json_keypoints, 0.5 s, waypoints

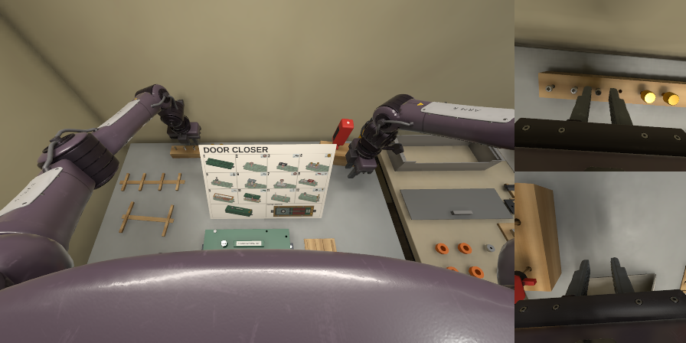R 497 -339 121, 0 0 -100, -100 -1 0, 30. L 656 270 83, 20 0 -98, 1 -100 0, 25. Base. Head 0 60. Camera 126 -2 768, 49 0 -87, 0 -100 0
{"right": {"points": [497.0, -339.2, 240.6, 521.5, -338.7, 120.5, 471.6, -339.3, 120.7]}, "left": {"points": [631.8, 270.5, 200.8, 656.2, 247.7, 83.4, 655.8, 292.6, 83.2]}, "base": [0.0, 0.0, 0.000], "head": [0.000, 1.049]}

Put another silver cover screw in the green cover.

{"right": {"points": [496.6, -338.5, 241.0, 521.0, -338.0, 120.9, 471.2, -338.7, 121.1]}, "left": {"points": [630.6, 272.5, 176.4, 655.7, 250.1, 59.0, 655.4, 295.0, 59.0]}, "head": [0.000, 1.047]}
